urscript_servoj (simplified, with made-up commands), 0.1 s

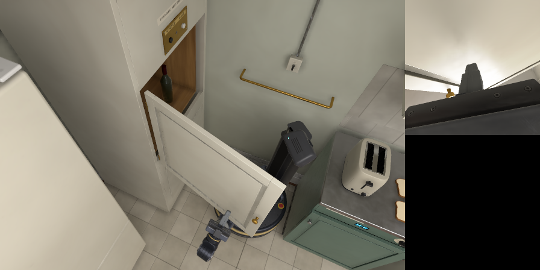R joints 141 -82 26 -4 109 10, 404 293 155, -66 -45 61, 67 -72 18, 0. Torso joints 134. Camera 671 628 1389, -20 -53 -82, -94 34 1
servoj([2.4665, -1.4346, 0.4552, -0.0617, 1.8977, 0.1660])
rq_move(255)
set_torso([0.134])

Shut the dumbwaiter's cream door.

servoj([2.4414, -1.4318, 0.5152, -0.0362, 1.9153, 0.1683])
rq_move(254)
